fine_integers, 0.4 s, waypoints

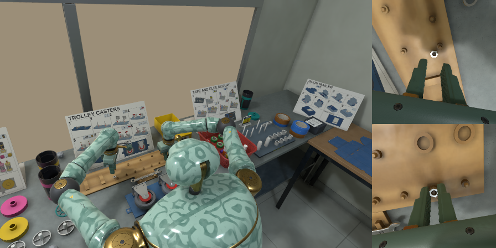R 588 -178 30, 1 0 -100, 0 -100 0, 12. L 606 123 73, 0 0 -100, -86 51 0, 22. Base. Camera -184 315 926, 64 -50 -58, -55 -83 10
58772,-17825,3038,-31391,-4,-88,1217,60615,12299,7265,15577,-27238,-14,2217,0,0,0

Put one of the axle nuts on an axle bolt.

58517,-17730,8260,-31375,-134,-98,0,60614,12287,7281,15595,-27241,-8,2217,6,-17,-3
